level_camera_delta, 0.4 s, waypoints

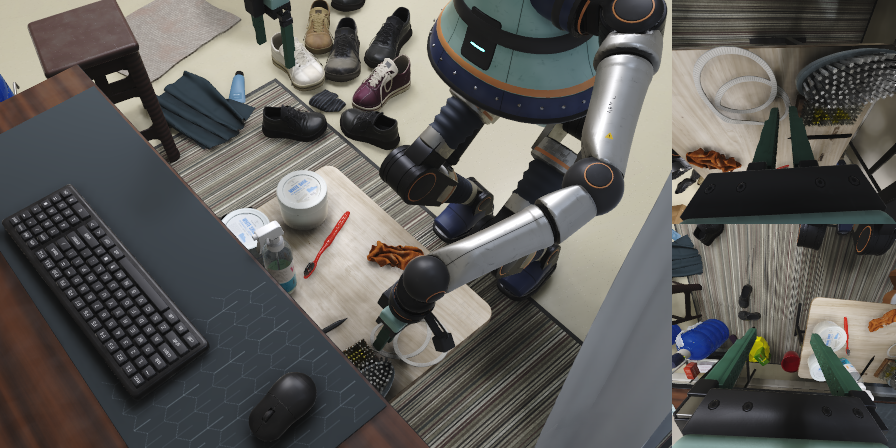R -152 886 1075, 0 100 0, 63 0 -78, 80. L 34 1120 588, -25 96 8, -71 -13 -69, 14. Camera 1750, -3 80 60, 100 4 0

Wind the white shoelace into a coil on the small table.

R500500500 L514462505486516475500
